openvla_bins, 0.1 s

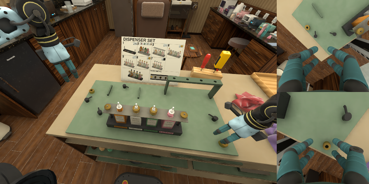R 370 179 453, -4 62 79, 92 -27 27, 48, tips 18 -32 131, 19 32 131, -19 32 131, -19 -32 131. L -292 -72 452, 0 67 74, 67 55 -49, 23, tips 19 19 131, 19 -20 131, -19 -20 131, -19 20 131. Base. Camera 547, 0 -67 -74

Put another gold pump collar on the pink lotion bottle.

129 129 128 129 127 127 110 128 128 128 128 128 128 128 128 128 128 128 128 128 128 128 128 128 128 52 128 128 128 128 128 128 128 128 128 128 128 128 128 128 128
